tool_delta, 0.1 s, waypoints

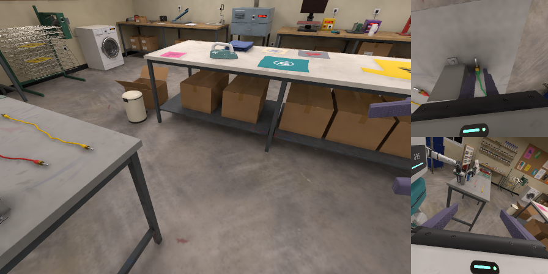R 263 164 208, -87 33 37, 30 -23 92, 128. L -628 470 236, -38 90 20, -41 3 -91, 23. Base. Camera 489, 0 60 80, 100 0 0

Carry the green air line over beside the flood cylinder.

R500500501500500500500 L500501500498500501500 B500500500
